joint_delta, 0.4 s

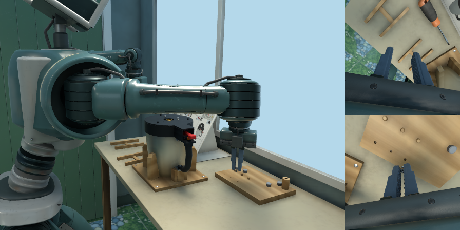R joints 90 31 -101 83 -89 79 8, 525 -149 850, 1 0 -100, 70 -71 0, 8. L joints 135 77 -123 123 -76 94 80, 347 334 986, 0 1 -100, 59 -81 0, 34. Torso joints 339. Base. Camera -63 -829 1207, 45 87 -21, 89 -46 1

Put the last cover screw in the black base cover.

R585496550596562591592492 B500500500
